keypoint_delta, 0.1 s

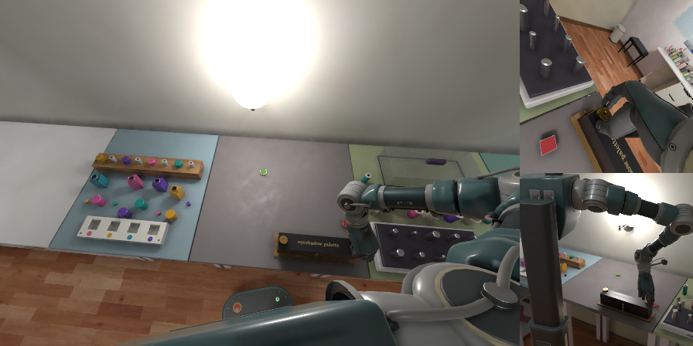R 322 732 165, 1 100 -1, 47 -1 -88, 33, tips 15 23 124, 24 70 125, 6 70 125, -10 40 66, -22 39 59. Base. Camera 821, 0 85 52, 100 0 0

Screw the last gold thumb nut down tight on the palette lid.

R499500501485501479515500517t499499500i500500500m500499500r500500500l500500500 B500500500
